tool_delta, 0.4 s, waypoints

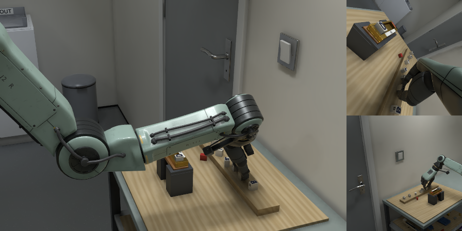R 182 620 997, 34 94 8, -23 0 97, 5, tips 20 39 148, 21 73 150, 8 53 84, -13 49 75. Base. Camera 676, 0 42 91, 100 -1 0

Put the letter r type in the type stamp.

R499500493500500501495t501509498i501491498m500500493r500501495 B500500500
